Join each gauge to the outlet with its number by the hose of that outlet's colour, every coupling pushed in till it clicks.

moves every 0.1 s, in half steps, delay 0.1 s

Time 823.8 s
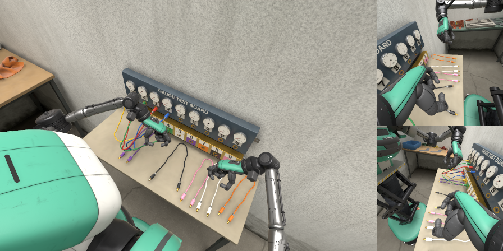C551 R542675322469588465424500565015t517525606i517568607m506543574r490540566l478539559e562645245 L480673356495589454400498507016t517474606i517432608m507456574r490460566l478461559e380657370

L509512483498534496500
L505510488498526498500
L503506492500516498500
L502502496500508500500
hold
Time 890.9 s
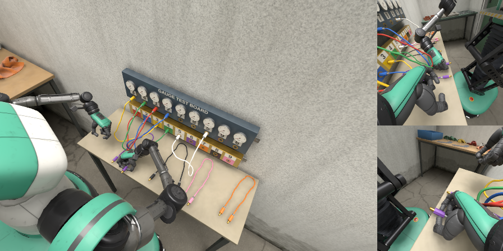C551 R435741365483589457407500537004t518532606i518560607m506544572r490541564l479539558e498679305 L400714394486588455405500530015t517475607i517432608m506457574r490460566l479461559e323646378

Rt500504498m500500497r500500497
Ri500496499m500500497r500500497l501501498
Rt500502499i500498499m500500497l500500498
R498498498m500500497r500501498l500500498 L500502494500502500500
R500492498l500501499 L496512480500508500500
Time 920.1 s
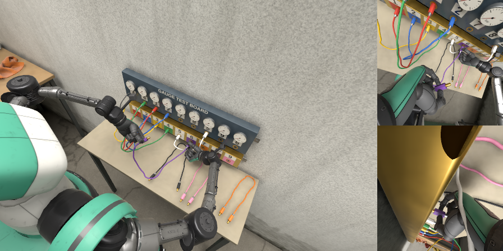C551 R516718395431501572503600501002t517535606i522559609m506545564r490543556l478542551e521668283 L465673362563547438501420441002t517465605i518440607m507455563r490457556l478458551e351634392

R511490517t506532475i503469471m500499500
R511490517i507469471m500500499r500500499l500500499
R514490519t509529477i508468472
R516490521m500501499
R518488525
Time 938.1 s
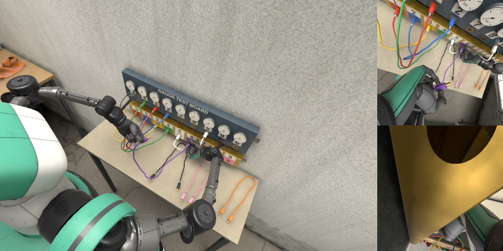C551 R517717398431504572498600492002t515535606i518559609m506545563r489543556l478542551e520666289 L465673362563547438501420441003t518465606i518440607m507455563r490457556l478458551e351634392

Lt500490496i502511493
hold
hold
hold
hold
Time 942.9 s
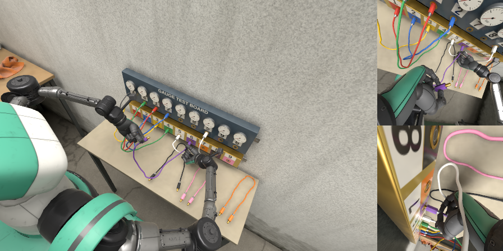C551 R514717391437502578502600500000t518539605i519555607m507544568r490540560l479540554e524667274 L465674362563547438501420441003t518466606i518440607m507455563r490457556l478458551e351634392

Rt503517489i504482489m500500497l500500498
R502498504t503520486i504479486m500500497r500501497l500501498
R505498508m500500497l500501498
R507496511t503517489i504482489
R509494513t503521486i504480486m500501498r499501499l500501499
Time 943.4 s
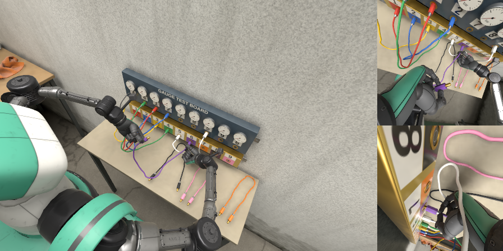C551 R514718392437502578502600499000t517539606i519555607m507544563r491541557l479541551e523667275 L465673362563547438501420440003t518466606i518440607m507455563r490457556l478458551e351634392

R509492517t504524483i505477483
R510492519t505526480i506475480m500501500r499502500
R512492521t506528477i507473477r500502500
R516490523t506530474i508471474
R516490527
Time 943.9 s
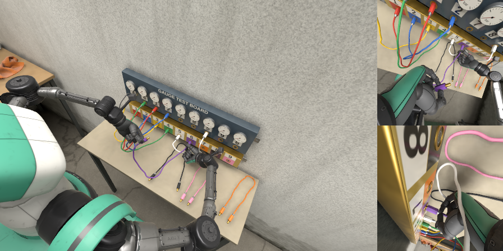C551 R514717392437502577502600499000t517539605i519556607m507545563r490543556l478542551e523667277 L465673362563547438501420440003t518466606i518440607m507455563r490457556l478458551e351634392

R518490529
R518490527t508527476
hold
hold
hold
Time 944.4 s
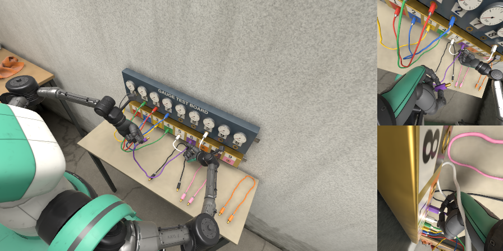C551 R515716394437502578501600498000t514542604i518559607m507545563r490543556l478542551e523667278 L465673362563547438501420440003t518466606i518440607m507455563r490457556l478458551e351634392

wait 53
Lt502489495i502510495
hold
hold
hold
hold
hold
hold
hold
hold
hold
hold
hold
hold
hold
hold
hold
hold
hold
hold
hold
hold
R509494515t508524480i507470477m500500501l500500501e503494508
R507496511t506513492i504482489m500499504r500498503l501499503e502494502
R503498508504500498500t503493501i500501499m500499506r500498507l501498507e502496498
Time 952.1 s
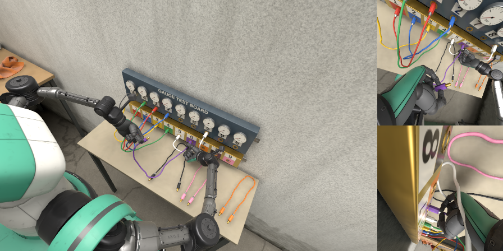C551 R515717394437502578502600499000t514542604i518558607m507544564r490543557l478541552e523667278 L465673362563547438501420440003t518466606i518440607m507455563r490457556l478458551e351634392

R500498504t503485503i499510501m500498508r500498508l500498505
Rt502483503i498511501m500500507
R500498502t501488502i499511501r500499503l500500502
Rt500497500i499506500m500501503
R498500494r500500501
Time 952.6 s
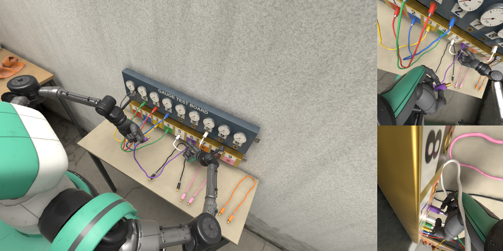C551 R515716395437501578502600500017t517524607i517570607m507544573r490540565l478539558e524666277 L465674363563547438501420441003t518466606i518440607m507455563r490457556l478458551e351634392

R498498478l500500501
R497496458500498498500i500500501
R499492434500494496500i500499501
R501488418497488492500i500498500l501500501
R508476403497480486500
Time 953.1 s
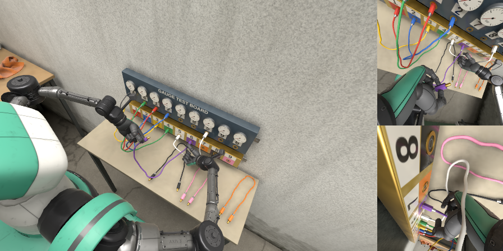C551 R515715382435504576505600499017t517526606i517570608m507544575r490540566l478539559e526663266 L465674362563547438501420441003t518466606i518440607m507455563r490457556l478458551e351634392

R513466395496470480500i500498500
R517460394498462474500
R520454402500458470500 L498498500500498502500
R523450412501454466500 L487492507500496502500
R524448422505452463500 L473484516502492502500
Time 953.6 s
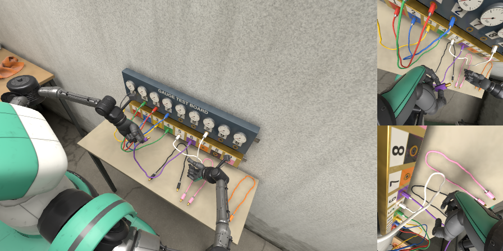C551 R518707358419520556526597501015t517526606i517569608m507544575r490540566l479539560e530649249 L465673362564547439502420441003t518466606i518440607m507455563r490457556l478458551e350634392

R522446430509448463500 L458474526504490504500
R521444436511448463500 L446466531506488505500
R519446442515448463500 L441462535504486506500
R516448451521446464500 L443464535504486504500
R511450459525446466500 L448468530504488504500t502488494
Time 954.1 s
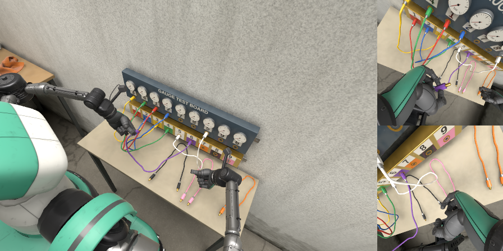C551 R523693338414549518552580531015t517526606i517569608m507544575r490540566l479539560e529637240 L452665371569552449512422438003t518466606i518440607m507455563r490457556l478458551e338630388

R507450467529446467500 L456472526504490504500
R502454474534446469500 L466478521502492504500e469482485
R498456480536446473500 L475484516502494504500t501489494e481486490
R493458487538448479500 L487492509
R489462493539450485500
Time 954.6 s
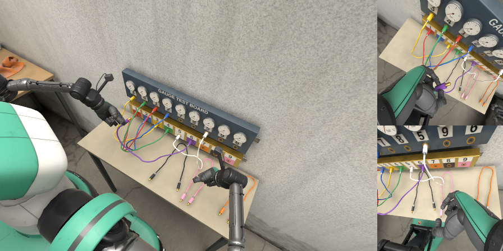C551 R523683331427569497544550574015t517526606i517569608m507544575r490540566l479539560e526628232 L444661376570555455518424437003t518465606i518440607m507455563r490457556l478458551e330627385

R488466497537456489500 L500498500
R488472501536462493500
R486478503530466498500
R488482505526472500500
R491486507520478500500
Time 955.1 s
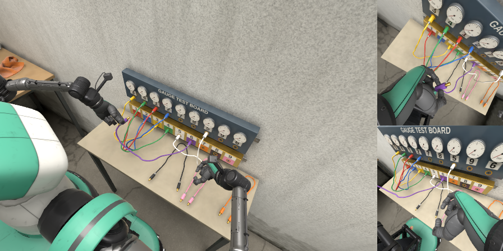C551 R520676331434575495518523596015t517526606i517569608m507544575r490540566l479539560e525626230 L444660376570555455518424437003t518465606i518440607m507455563r490457556l478458551e330627385

R492490505514484501500
R494494502508492501500
hold
R498498500500500500500
hold
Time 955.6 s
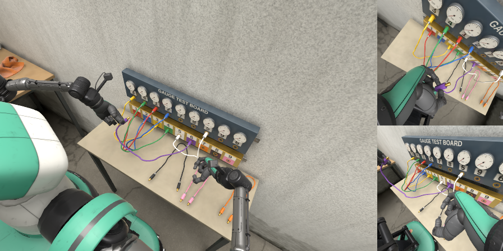C551 R519675332434575495511516598015t517526606i517569608m507544575r490540566l479539560e525626231 L444660376570555455518424437003t518465606i518440607m507455563r490457556l478458551e330627385

hold
R500500500
B500497500
B500492500
B500486500
B500480500
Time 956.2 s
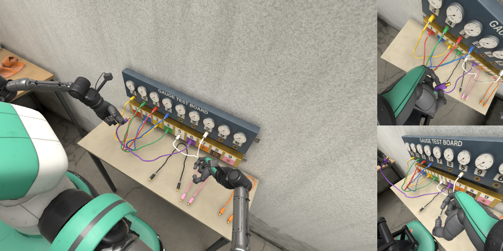C551 R520674331434575495511516598015t517526606i517569608m507544575r490540566l479539560e528626229 L445660376570554454518424437003t518465606i518440607m507455563r490457556l478458551e333627383

B500474500
B500469500
L502500498 B500465500
B500460499
B500455499
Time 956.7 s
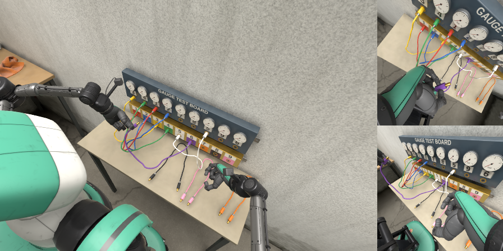C551 R535674322434575495511516598015t517526606i517569608m507544575r490540566l479539560e542626221 L460661367570555454518424437003t518465606i518440607m507455563r490457556l478458551e347627375

B500451500
B500448500
B500445500
B500443499
B500441500
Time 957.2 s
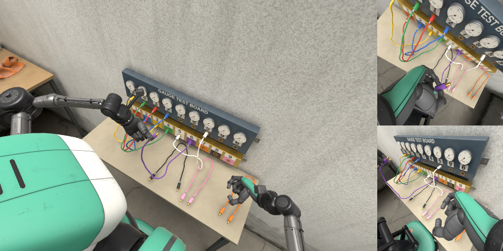C551 R557675310434575495511516598015t517526606i517569608m507544575r490540566l479539560e566626207 L481661355570555454518424437003t518465606i518440607m507455563r490457556l478458551e371627362

B500439500
B500438500
B500438499
B500439499
B500440500
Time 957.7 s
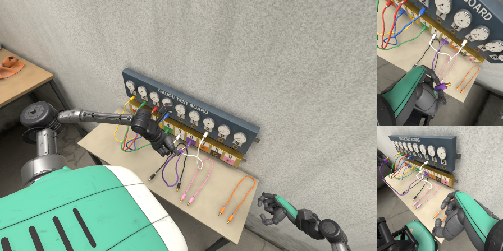C551 R584675294434575495511516598015t517526606i517569608m507544575r490540566l479539560e593626191 L509661339570555454518424437003t518465606i518440607m507455563r490457556l478458551e398627346

B500442500
B501444500
B501446500
B500449500
B499453499
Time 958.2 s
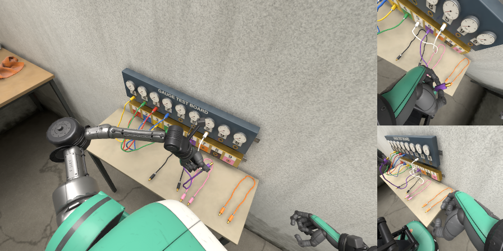C551 R610675280434575495511516598015t517526606i517569608m507544575r490540566l479539560e618626177 L534661325570555454518425437003t518465606i518440607m507455563r490457556l478458551e423627332

B500457499
B500461500
B500466500
B500471500
B501477500
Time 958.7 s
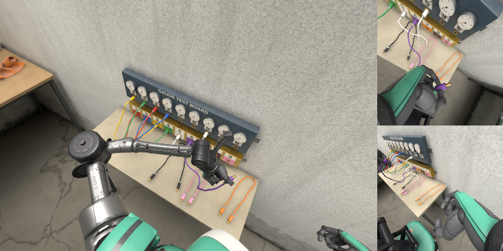C551 R627675269434575496512516598015t517526606i517569608m507544575r490540566l479539560e634626167 L552661314570555454518425437003t518465606i518440607m507455563r490457556l478458551e440627322

B500483500
B500488500
hold
hold
hold
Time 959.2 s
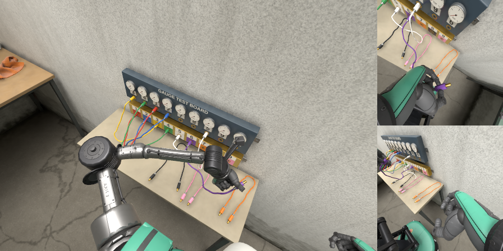C551 R633675266434575495512516598015t517526606i517569608m507544575r490540566l479539560e639626165 L558661311570555454518425437003t518465606i518440607m507455563r490457556l478458551e444627320

hold
hold
hold
hold
hold
